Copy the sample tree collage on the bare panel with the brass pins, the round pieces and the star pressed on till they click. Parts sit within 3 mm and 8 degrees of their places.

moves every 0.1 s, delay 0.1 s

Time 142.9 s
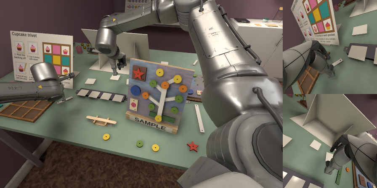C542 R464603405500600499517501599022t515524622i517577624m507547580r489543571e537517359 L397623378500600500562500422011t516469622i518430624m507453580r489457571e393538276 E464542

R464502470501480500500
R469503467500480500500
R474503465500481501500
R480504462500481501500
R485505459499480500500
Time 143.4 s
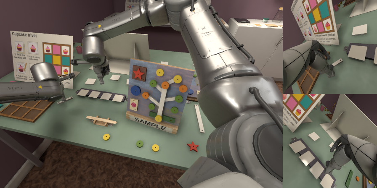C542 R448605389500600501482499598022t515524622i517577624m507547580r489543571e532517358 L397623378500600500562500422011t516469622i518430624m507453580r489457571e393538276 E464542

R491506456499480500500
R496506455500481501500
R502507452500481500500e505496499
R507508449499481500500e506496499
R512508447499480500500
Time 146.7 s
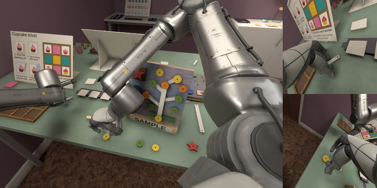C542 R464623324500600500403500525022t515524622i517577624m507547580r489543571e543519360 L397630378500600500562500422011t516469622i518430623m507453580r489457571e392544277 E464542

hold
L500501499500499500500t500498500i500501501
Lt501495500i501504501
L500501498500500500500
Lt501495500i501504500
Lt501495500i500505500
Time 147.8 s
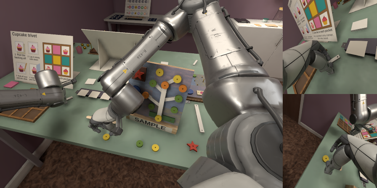C542 R464623324500600500403500525022t515524622i517577624m507547580r489543571e543519360 L396630378500600500563500422001t518461622i519435623m507453579r489457570e392544277 E464542

Lt500495499i501505499r500500497
Lt500495499m500500497r500500497
Lt500495499m500500497r500500497
Lt500496499m500500497r500500497
Lm500500497r500499497
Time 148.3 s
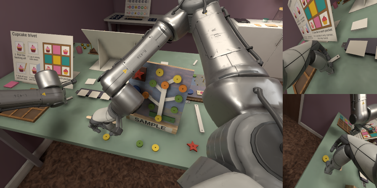C542 R464623324500600500403500525022t515524622i517577624m507547580r489543571e543519360 L396630378500600500563500422000t518460622i519435623m507453574r489457566e392544277 E464542

R500501498
R500509498 Lt500496498m500500497r500499498
R500516498
R500516499 Lt500496498m500499498r500499499
R500512499
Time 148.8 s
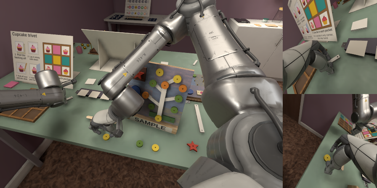C542 R464627323500600500403500525022t515524622i517577624m507547580r489543571e541524362 L396630378500600500563500422000t518461622i519436623m507453570r489455563e392544277 E464542

R500509498
R500506498
R500503499
Rt500502500i500499500
Rt501505500i500496500
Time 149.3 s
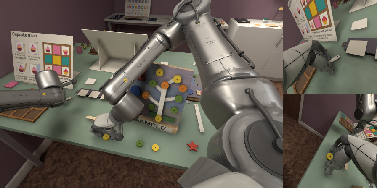C542 R464630324499600500403499525022t515523622i517577623m507547580r489543571e541527362 L396631378500600500563500422001t518461622i519436623m507452569r489455562e392544277 E464542

hold
Rt501505500
Rt501504500i501496501
Rt501504500
R501502498500500499500t501504501i501496501
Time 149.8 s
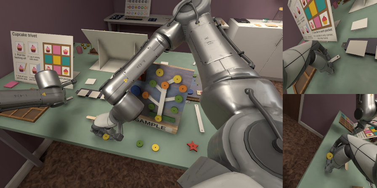C542 R464630324499600500403499525013t516530622i518573623m507547580r489543571e541527362 L396631378500600500563500422001t518461622i519436623m507452569r489455562e392544277 E464542

Rt501504500i500496500
Rt500501500i499500500
Rt500503499i500497499m500500499r500500499
Rt500504499i501496499m500500496r500500497 Lt500495499
Rt500504499
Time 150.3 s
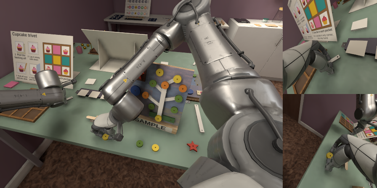C542 R464631324500600500403500525011t517532622i518572623m507547578r489544570e540527362 L396630378500600500563500422001t518461622i519436623m507452569r489455562e392544277 E464542

Rt500504499m500500496r500500497
Rt500503499m500500497r500500497
hold
R501501499t500503499m500500497r500500497 L500500499t500495499
R501496499 L501494498t500495499
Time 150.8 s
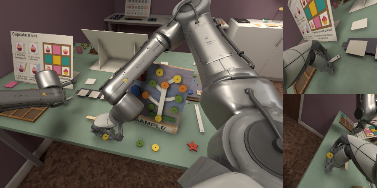C542 R464631324500600500403500525011t517532622i518572623m507547573r489544565e541527362 L396630378500600500563500422001t518461622i519436623m507452569r489455562e392544277 E464542

R502490499m500500497r500501497 L502486496t500495498e501489500
R505483499500499500500 L505476490500498500500t500495498e498480496
R511478499500498500500t500503499m500501498 L510470482500497500500t500496498e495474492
R523477501t500502500i500498500m500501500r500501500 L518473469500495500500t500496499e491474488
R533478503500501500500t500502500m500501502r500501501e539476489 L524479459500493500500t500496499e491474485
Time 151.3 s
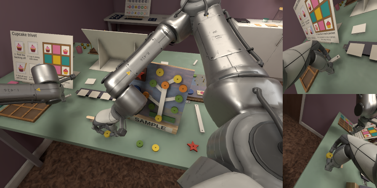C542 R469622324500600500403500524011t517532622i518572623m507547570r489545563e549518359 L401620371500600501566501425001t518461622i519436624m507452569r489455562e390533273 E464542

R536477506500505500500t500502500r500500502e546478486 L527482454499492500500t500496499e492475486
R534474509500509499500i500497499m500500502 L527480454499492500500t500496498e495476488
R526472511500511499500t500503500i500496499 L527478454499492499500t500495498e497475488
R516473510500510499500t500504499 L526475455499492499500t500495498e500474489
R509478505500508499500t500505499i501495499m500500499r500500499 L525473456498492500500t499496499e502473490
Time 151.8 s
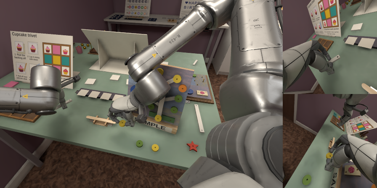C542 R484608330499600500408500538011t517532622i518572624m507548573r489545565e571508351 L416608346500600501577501436001t518461622i519436624m507452569r489455562e386519265 E464542

R506485500500506499500t500506498i501495498r500501498 L524472457498493500500t499496499e504473490
R504492498t500505499m500500498 L525471458499494500500t499496499e505472489
Rt500503499i501497499m500500499 L524471459499494500500t499495498e507473490
Rt500503499i500497499m500500501r500499501 L522474464498494500500t499495498e508476492
Rt500503499r500499502 L517479470498495500500t499495498e507481493
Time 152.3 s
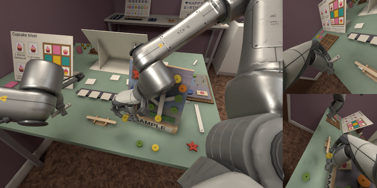C542 R486605330500600500409500542011t517532622i518571623m507548571r489545563e575506349 L427595328500600501583501444001t518461622i519436624m507452569r489455562e388505260 E464542

Rt500503499m500500502 L513485478499496500500t499496499e506486496
L508490485499496500500t499496499e505490498
L505495492t499496499
Lt499495498
Lt499495498
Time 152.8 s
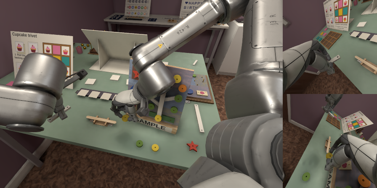C542 R486605330500600500409500542011t517532622i518571623m507548573r489545565e574506349 L431591322500600500586500448001t518461623i519436624m507452569r489455562e391500258 E464542

Lt499495498
Lt499495499
Lt499496499 B496498500
Lt499495499 B489494500
L501498498t499495498 B481490501
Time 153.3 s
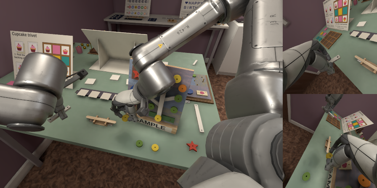C542 R486606329501600500409501542011t517532622i518571623m507548573r489545565e576506348 L431591321500600500586500448001t518461623i519436624m507452569r489455562e392500258 E464542

Lt499495498 B474486501
Lt499495498i501505498 B467482501
Lt499496498 B460478502
Lt499496498 B454475502
Lt499496499 B448472502
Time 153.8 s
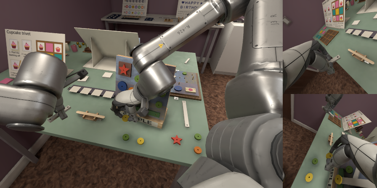C542 R486605329500600500409501542011t517532622i518571623m507548573r489545565e573506349 L431591321500600500586500448001t518461622i519436623m507452569r489455562e389500259 E464542

Lt499495499 B444470502
Lt499495499 B441468503
Lt499495498 B438466503
Lt499495498 B436465502
Lt499495498 B435465502
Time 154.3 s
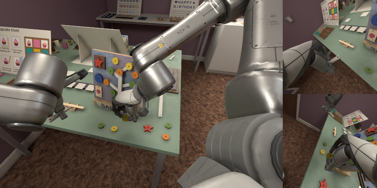C542 R486605329500600500409500542011t517532622i518571623m507548573r489545565e575506349 L431591322500600500586500448001t518461623i519436623m507452569r489455562e391500258 E464542

Lt499495498 B435465502
Rt499503499 Lt499495498 B437466503
Rt499503499 Lt499495498 B439467503
Rt499504499 Lt499495498 B442469502
Rt499504499 Lt499495498 B446471502
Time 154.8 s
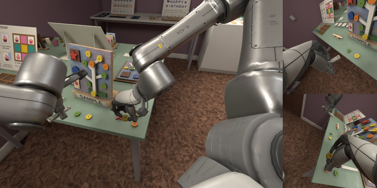C542 R486605330500600500409500542011t517532622i518571623m507548573r489545565e574506349 L431591322500600500586500448001t518461622i519436623m507452569r489455562e390500258 E464542

Rt499504499 Lt499495498 B451474502
Rt499504499 Lt499495499 B457477502
Rt499504499 Lt499495499 B463480501
Rt499504499 Lt499495498 B470483501
Rt499504499 Lt499495498 B477488501
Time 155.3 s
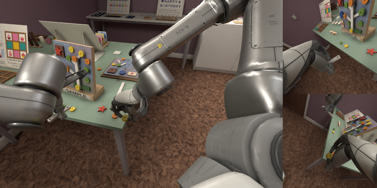C542 R485605330500600500409500542011t517532622i518571623m507548573r489545565e572506350 L430591322500600500586500448001t518461623i519436623m507452569r489455562e389500259 E464542

Rt499504499 Lt499495498 B485492501
Rt499503499 Lt499495498
Rt499503499 Lt499495498
Rt499504499 L499500499500500499500t499495498
Rt499504499 Lt499495498
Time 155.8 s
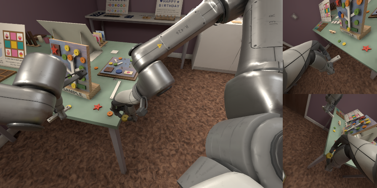C542 R486606330500600500409501542011t517532622i518571623m507548573r489545565e574506349 L431591322500600500586500448001t518461622i519436623m507452569r489455562e391500258 E464542

Rt499504499 Lt499495498
Rt499503499 Lt499495499
Rt499503499 Lt499495499
Rt499504499 Lt499495498
Rt499504499 Lt499495498
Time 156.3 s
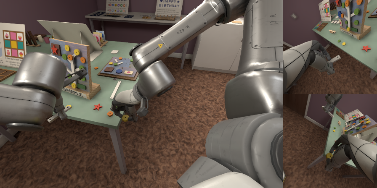C542 R486605329500600500409500542011t517532622i518571623m507548573r489545565e574506349 L431591322500600500586500448001t518461623i519436623m507452569r489455562e390500258 E464542

Rt499504499 Lt499495498
Rt499503499 Lt499495498
Rt499503500 Lt499495498
Rt499503500 Lt499495498 B501496501
Rt499504499 Lt499495498 B502491502
Rt499504499 Lt499495498 B502486504
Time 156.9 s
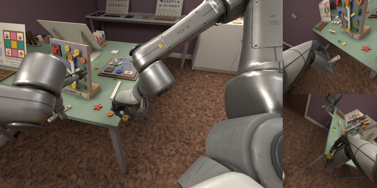C542 R486605330500600500409500542011t517532623i518571623m507548573r489545565e575506349 L431591322500600500586500448001t518461622i519436623m507452569r489455562e391500259 E464542

Rt499504499 Lt499495499 B503481505
Rt499504499 Lt499495499 B504475506
Rt499504499 Lt499495498 B506470507
Rt499503499 Lt499495498 B506466509
Rt499503499 Lt499495498 B507461510
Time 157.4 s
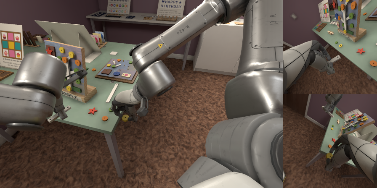C542 R486605330500600500409500542011t517532622i518571623m507548573r489545565e575506349 L431591322500600500586500448001t518461623i519436623m507452569r489455562e390500258 E464542

Rt499504499 Lt499495498 B508457511
Rt499504499 Lt499495498 B509453512
Rt499504499 Lt499495498 B509448513
Rt499503499 Lt499495498 B510444514
Rt499503499 Lt499495498 B511441515
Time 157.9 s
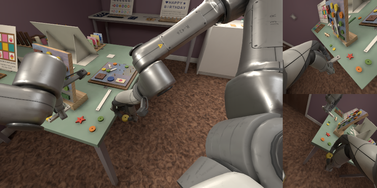C542 R486605330500600500409500542011t517532622i518571623m507548573r489545565e575506349 L431591322500600500586500448001t518461622i519436623m507452569r489455562e391500258 E464542

Rt499504499 Lt499495498 B512438516
Rt499504499 Lt499495499 B512436516
Rt499504499 Lt499495499 B513433517
Rt499504499 Lt499495498 B513431517
Rt499504499 Lt499495498 B513429518
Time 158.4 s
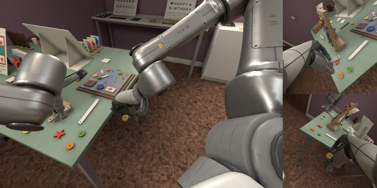C542 R486605330500600500409500542011t517532622i518571623m507548573r489545565e575506349 L431591322500600500586500448001t518461623i519436623m507452569r489455562e390500258 E464542

Rt499504499 Lt499495498 B514427518
Rt499504499 Lt499495498 B514426519
Rt499504499 Lt499495498 B514425519
Rt499504499 Lt499495498 B514425519
Rt499504499 Lt499495498 B514425519
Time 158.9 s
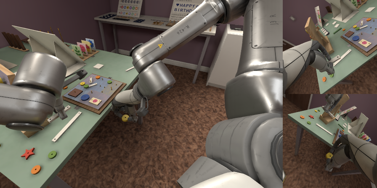C542 R486605330500600500409500542011t517532622i518571623m507548573r489545565e574506349 L431591322500600500586500448001t518461622i519436623m507452569r489455562e390500258 E464542

Rt499504499 Lt499495498 B514426519
Rt499504499 Lt499495499 B514427519
Rt499504499 Lt499495499 B514427518
Rt499504499 Lt499495498 B514429518
Rt499504499 Lt499495498 B513431517
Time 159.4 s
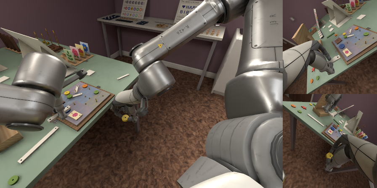C542 R486605329500600500409500542011t517532622i518571623m507548573r489545565e574506349 L431591322500600500586500448001t518461623i519436623m507452569r489455562e390500258 E464542

Rt499504499 Lt499495498 B513434517
Rt499504499 Lt499495498 B512436516
Rt499504499 Lt499495498 B511439516
Rt499504499 Lt499495498 B510442515
Rt499504499 Lt499495498 B510446514
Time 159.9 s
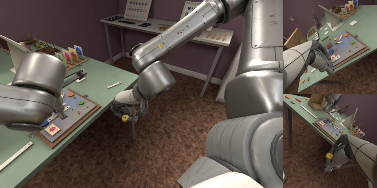C542 R486606329500600500409500542011t517532622i518571623m507548573r489545565e574506348 L431591321500600500586500448001t518461622i519436623m507452569r489455562e390500258 E464542

Rt499504499 Lt499495498 B510449513
Rt499504499 Lt499495498 B509453512
Rt499504499 Lt499495499 B508457510
Rt499504499 Lt499495499 B507462509
Rt499504499 Lt499495498 B506467508
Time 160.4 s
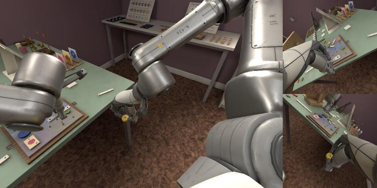C542 R486606329500600500409500542011t517532622i518571623m507548573r489545565e574506348 L431591321500600500586500448001t518461623i519436623m507452569r489455562e390500257 E464542

Rt499504499 Lt499495498 B505472507
Rt499504499 Lt499495498 B504476506
Rt499504499 Lt499495498 B503482505
Rt499504499 Lt499495498 B502487504
Rt499504499 Lt499495498 B501492502
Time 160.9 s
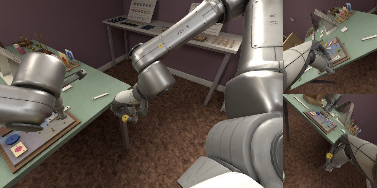C542 R486605329500600500409500542011t517532622i518571623m507548573r489545565e574506348 L431591321500600500586500448001t518461623i519436623m507452569r489455562e390500257 E464542

Rt499504499 Lt499495498
Rt499504499 Lt499495498
Rt499504499 Lt499495498
Rt499504499 Lt499495498
Rt499504499 Lt499495499
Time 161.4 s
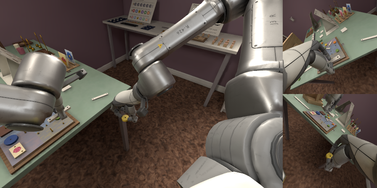C542 R486605329500600500409500542011t517532622i518571623m507548573r489545565e575506349 L431591322500600500586500448001t518461622i519436623m507452569r489455562e390500258 E464542

Rt499504499 Lt499495499
Rt499504499 Lt499495498
Rt499504499 Lt499495498
Rt499504499 Lt499495498
Rt499504499 Lt499495498
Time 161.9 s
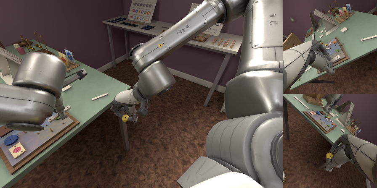C542 R486605329500600500409500542011t517532622i518571623m507548573r489545565e574506349 L431591322500600500586500448001t518461623i519436623m507452569r489455562e390500258 E464542

Rt499504499 Lt499495498
Rt499504499 Lt499495498 E510499
Rt499504499 Lt499495498 E534498
Rt499504499 Lt499495498 E568495
Rt499504499 Lt499495498 E602493
Rt499504499 Lt499495499 E628491
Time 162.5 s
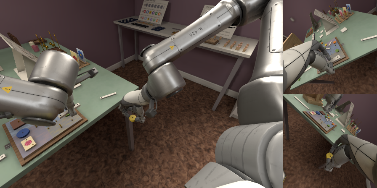C541 R508606330500600500420500561011t517532622i518571623m507548573r489545565e599507330 L453591334500600500572500431001t518461622i519436623m507452569r489455562e400500281 E476541

Rt499504499 Lt499495499 E642490
Rt499504499 Lt499495498 E643489
Rt499504499 Lt499495498 E628490
Rt499504499 Lt499495498 E602492
Rt499504499 Lt499495498 E565495
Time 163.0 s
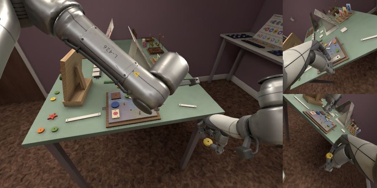C538 R573607302500600500478500598011t517532622i518571623m507548573r489545565e642508243 L533592340500600500511500401001t518461623i519436623m507452569r489455562e458502334 E516538

Rt499504499 Lt499495498
Rt499504499 Lt499495498
Rt499504499 Lt499495498
Rt499504499 Lt499495498
Rt499504499 Lt499495498
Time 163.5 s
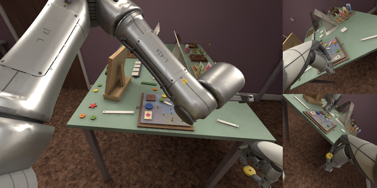C538 R581607293500600500489500599011t517532622i518571623m507548573r489545565e643508227 L546592336500600500500500400001t518461622i519436623m507452569r489455562e470502338 E523537

Rt499504499 Lt499495498
Rt499504499 Lt499495499
Rt499504499 L501499503t499495499
Rt499504499 L507499512500498500500t499495498e502512506
Rt499504499 L514499526500496500500t499495498e502524513
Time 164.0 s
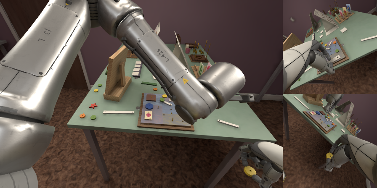C538 R581607293500600500489500599011t517532622i518571623m507548573r489545565e643508227 L547592338500600500501500400001t518461623i519436623m507452569r489455562e471503339 E523537

Rt499504499 L518501542500493500500t499495498e503537518
Rt499504499 L516504558501489499500t499495498e502548521
Rt499504499 L507510569501486499500t499495498e498559523
Rt499504499 L495516570501484499500t499495498e493561521
Rt499504499 L485520563501484500500t499495498e491557516
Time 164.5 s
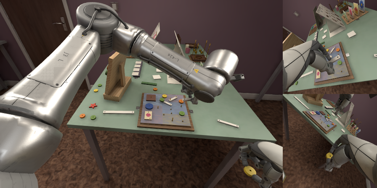C538 R581607293500600500489500599011t517532622i518571623m507548573r489545565e643508226 L553596367500600499521499402001t518461622i519436623m507452569r489455562e470528348 E523537

Rt499504499 L481519548501487500500t499495498e490546511
Rt499504499 L485513530502491499500t499495498e493529506
Rt499504499 L491506513t499495499e498512502
Rt499504499 Lt499495499e499506501
Rt499504499 L499498499501500500500t499495498
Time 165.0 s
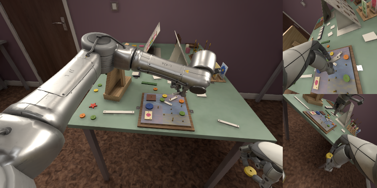C538 R581607292500600500489500599011t517532622i518571623m507548573r489545565e643508226 L547602382500600500534500406001t518461623i519436623m507452569r489455562e467540352 E523537

Rt499504499 Lt499495498
Rt499504499 L499501500t499495498
Rt499504499 L499511499t499495498
Rt499504499 L498523499t499495498
Rt499504499 L498532499t499495498
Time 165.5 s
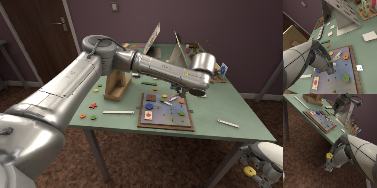C538 R581607293500600500489500599011t517532622i518571623m507548573r489545565e643508226 L547607382500600500534500406001t518461623i519436623m507452569r489455562e467544352 E523537

Rt499504499 L499534500t499495498
Rt499504499 L499529500t499495498e504517500
Rt499504499 L499520499t499495498e503511500
Rt499504499 L499509499t499495498e503506499
Rt499504499 L498504499t499495499
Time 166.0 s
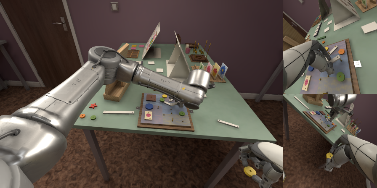C538 R581607293500600500489500599011t517532622i518571623m507548573r489545565e643507226 L547620382500600500534500406001t518461622i519436623m507452569r489455562e468550352 E523537

Rt499504499 Lt499495499
Rt499504499 Lt499495498
Rt499504499
Rt499504499
Rt499504499
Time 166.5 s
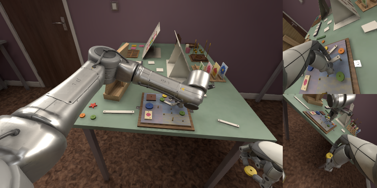C538 R581607293500600500489500599011t517532622i518571623m507548573r489545565e643508226 L547619382500600500534500406001t518461622i519436623m507452569r489455562e468550352 E523537

Rt499504499
Rt499504499
Rt499504499
Rt499504499
Rt499504499 L499502500500498499500
Rt499504499 L499506500500497499500
Rt499504499 L499507499500498499500
Rt499504499 L499505499500499499500
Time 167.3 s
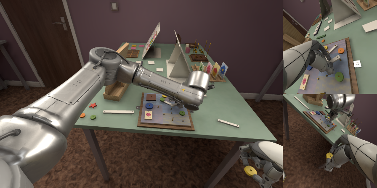C538 R581607293500600500489500599011t517532622i518571623m507548573r489545565e643508226 L547621382501600500537500407001t518461622i519436623m507452569r489455562e469552352 E523537

Rt499504499 L498503500
Rt499504499 L497503500
Rt499504499 L497504500
Rt499504499 L499504500
Rt499504499 L499504500
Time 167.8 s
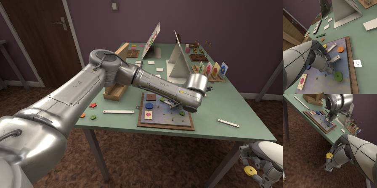C538 R581607293500600500489500599011t517532622i518571623m507548573r489545565e643508226 L547624382501600500537500407001t518461622i519436623m507452569r489455562e468553352 E523537

Rt499504499 L499505499
Rt499504499 L499505499
Rt499504499 L499505499
Rt499504499 L499504499
Rt499504499
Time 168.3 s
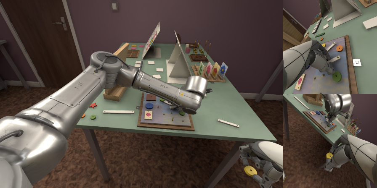C538 R581607293500600500489500599011t517532622i518571623m507548573r489545565e643508226 L547626382502600500537500407001t518461622i519436623m507452569r489455562e469555352 E523537

Rt499504499
Rt499504499
Rt499504499
Rt499504499 L499501499500499500500
Rt499504499 L499501498500497500500
Rt499504499
Rt499504499
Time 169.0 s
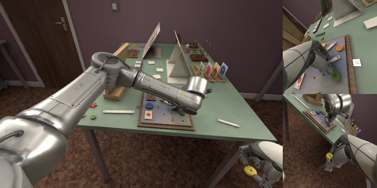C538 R581607293500600500489500599011t517532622i518571623m507548573r489545565e643508226 L547626382502600500539500408001t518461622i519436623m507452569r489455562e469556352 E523537

Rt499504499
Rt499504499 Lt500496499i500504498
Rt499504499 Lt500498499i500502499
Rt499504499 Lt500501500i500499500
Rt499504499 L499498500
